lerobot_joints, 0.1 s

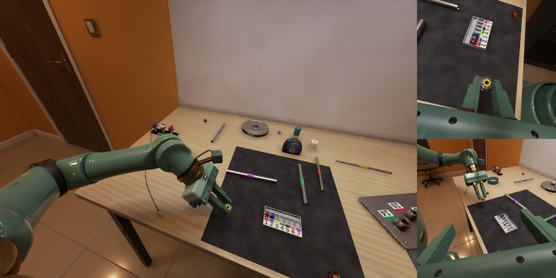R joints 16 42 22 142 -101 94 -66, 372 -188 216, 27 90 -35, 96 -21 19, 110. L joints 56 56 -51 126 -114 71 -44, 438 116 66, 11 -69 -72, -99 -17 1, 20. Torso joints 224. Base. Camera 194 41 471, 72 37 -59, 46 -89 0
{"right_j1.pos": 15.7, "right_j2.pos": 41.5, "right_j3.pos": 22.1, "right_j4.pos": 141.9, "right_j5.pos": -101.3, "right_j6.pos": 94.4, "right_j7.pos": -65.5, "right_grip.pos": 100, "left_j1.pos": 55.6, "left_j2.pos": 56.4, "left_j3.pos": -51.2, "left_j4.pos": 126.4, "left_j5.pos": -114.2, "left_j6.pos": 71.0, "left_j7.pos": -43.7, "left_grip.pos": 18, "t1.pos": 224.4, "forward.pos": 0.0, "left.pos": 0.0, "turn_left.pos": 0.0}

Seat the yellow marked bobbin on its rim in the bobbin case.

{"right_j1.pos": 15.6, "right_j2.pos": 41.5, "right_j3.pos": 22.2, "right_j4.pos": 141.9, "right_j5.pos": -101.3, "right_j6.pos": 94.5, "right_j7.pos": -65.6, "right_grip.pos": 100, "left_j1.pos": 66.2, "left_j2.pos": 48.8, "left_j3.pos": -58.9, "left_j4.pos": 124.5, "left_j5.pos": -124.7, "left_j6.pos": 83.7, "left_j7.pos": -38.2, "left_grip.pos": 14, "t1.pos": 224.4, "forward.pos": 0.0, "left.pos": 0.1, "turn_left.pos": 0.0}
